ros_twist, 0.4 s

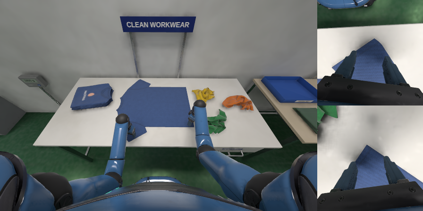R 565 -273 870, 0 0 -100, -71 71 0, 62. L 451 217 872, 0 0 -100, 24 97 0, 62. Base. Head 0 52. Camera 105 0 1676, 62 0 -79, 0 -100 0

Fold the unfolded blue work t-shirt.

right_twist: {linear: {x: 0.007, y: 0.002, z: -0.071}, angular: {x: 0.00, y: 0.00, z: 0.00}}
right_gripper: {position: 0.062}
left_twist: {linear: {x: 0.000, y: 0.010, z: -0.076}, angular: {x: 0.00, y: -0.01, z: 0.00}}
left_gripper: {position: 0.062}
cmd_vel: {linear: {x: 0.000, y: 0.000}, angular: {z: 0.000}}
head: {pan: 0.00, tilt: 0.00}
